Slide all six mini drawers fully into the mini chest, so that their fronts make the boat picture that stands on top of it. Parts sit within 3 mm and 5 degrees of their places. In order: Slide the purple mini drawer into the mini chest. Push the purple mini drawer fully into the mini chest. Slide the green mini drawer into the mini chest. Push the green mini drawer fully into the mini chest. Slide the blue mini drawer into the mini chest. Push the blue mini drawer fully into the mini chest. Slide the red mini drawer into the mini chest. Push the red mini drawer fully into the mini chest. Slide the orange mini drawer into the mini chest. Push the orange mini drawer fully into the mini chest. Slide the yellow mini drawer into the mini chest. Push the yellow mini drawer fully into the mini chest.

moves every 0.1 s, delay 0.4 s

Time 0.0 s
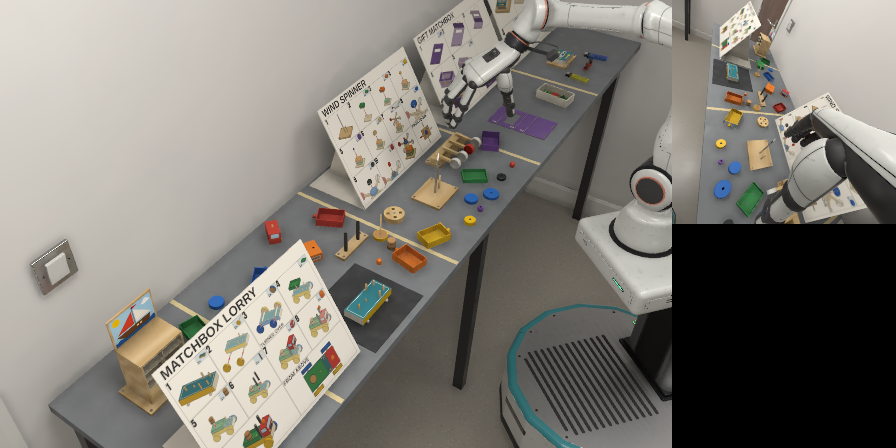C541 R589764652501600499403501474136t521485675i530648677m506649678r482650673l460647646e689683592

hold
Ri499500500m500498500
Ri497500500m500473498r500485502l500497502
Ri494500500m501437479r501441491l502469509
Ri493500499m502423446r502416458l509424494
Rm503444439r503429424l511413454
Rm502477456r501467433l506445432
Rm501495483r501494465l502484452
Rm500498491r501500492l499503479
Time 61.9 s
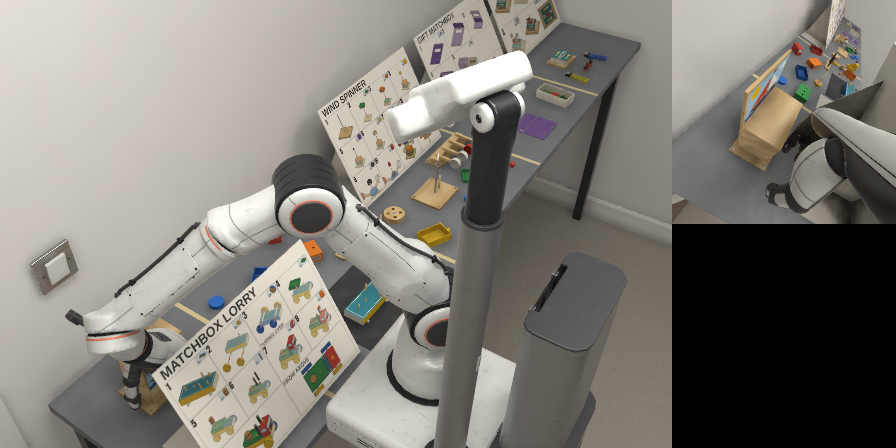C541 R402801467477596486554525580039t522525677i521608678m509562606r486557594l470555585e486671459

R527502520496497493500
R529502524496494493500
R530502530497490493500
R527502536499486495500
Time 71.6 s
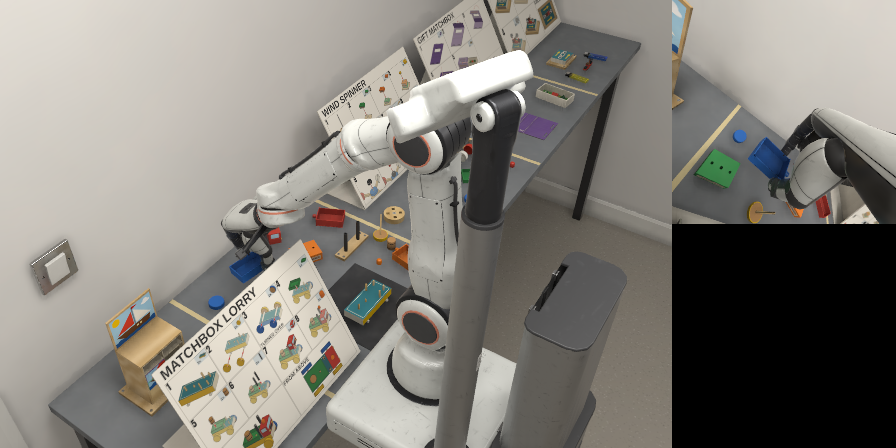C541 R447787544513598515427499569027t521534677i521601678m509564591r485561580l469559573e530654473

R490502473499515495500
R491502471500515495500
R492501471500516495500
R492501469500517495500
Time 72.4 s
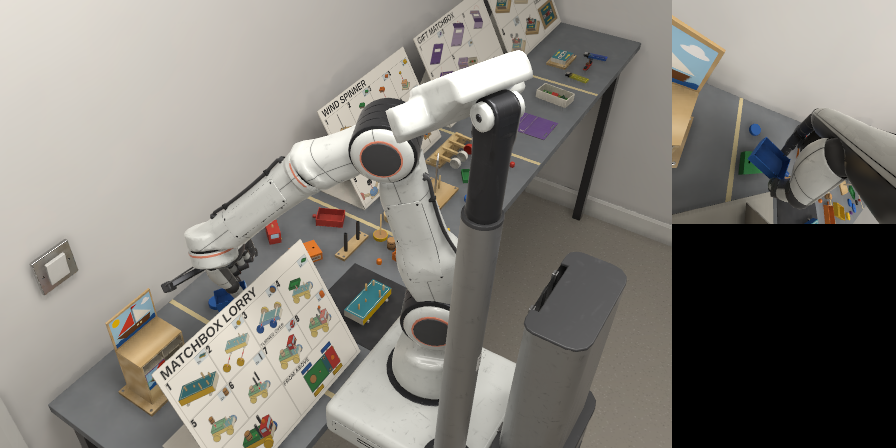C541 R441788521530595506467504594027t521534677i521601678m509564591r485561580l469559573e514657472

R490500466501517495500
R489500467501517496500
R487500469501516498500
R486500475501514499500
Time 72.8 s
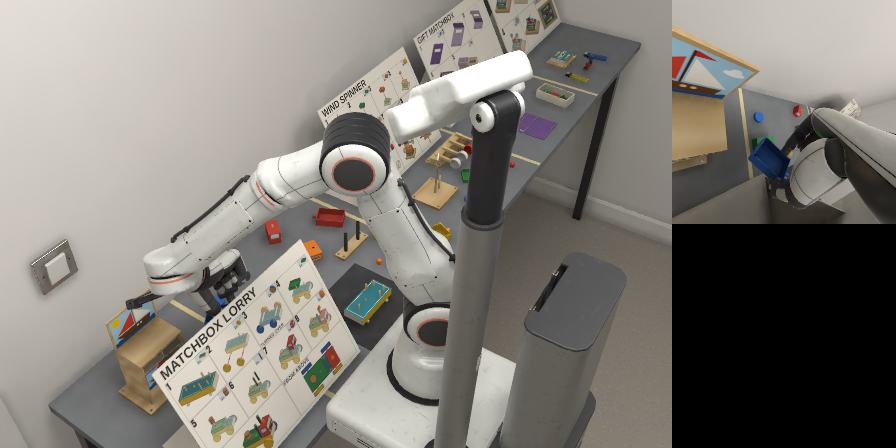C541 R437788505537593500493503600027t521534677i521601678m509564591r485561580l469559573e502661469

R485499478502513500500
R486498483502510501500
R487498485502508502500
R490498489501506502500
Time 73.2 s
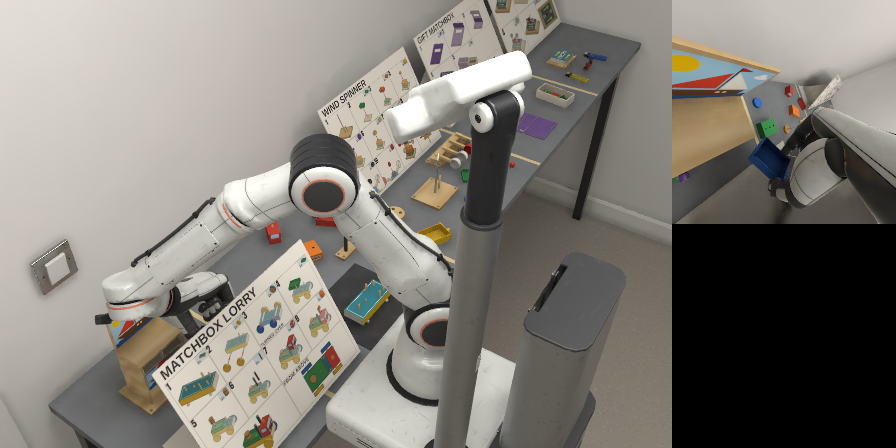C541 R433788490540591493518499598027t521534677i521601678m509564591r485561580l469559573e491667465

R493498492501504502500
R496498496
R499498498500501501500
hold
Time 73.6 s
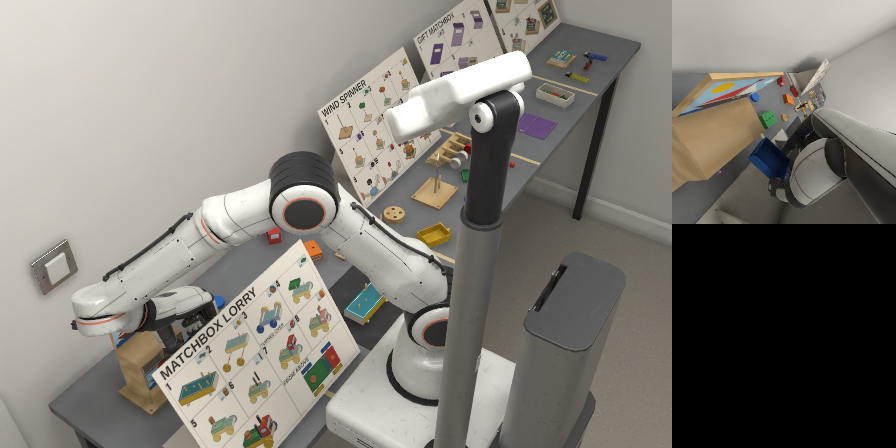C541 R426787481537592491534495594027t521534677i521601678m509564591r485561580l469559573e483673462

hold
hold
hold
hold
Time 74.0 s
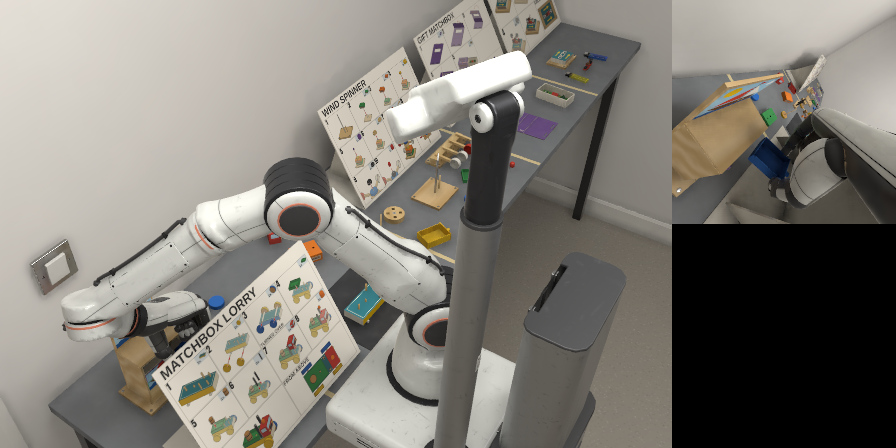C541 R424787478535593491538494592027t521534677i521601678m509564591r485561580l469559573e482674461

R501499501
hold
R502499501
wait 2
R498500502502500502500
R496501504503500504500
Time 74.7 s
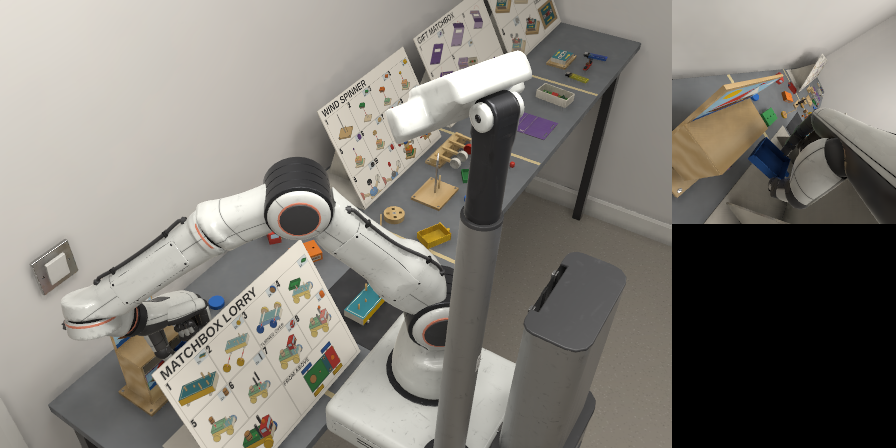C541 R424787479535593491538495592027t521534677i521601678m509564591r485561580l469559573e482674461

R496501504502500503500
R497499504t499506499i501494499
R499497505
R501495505501500501500
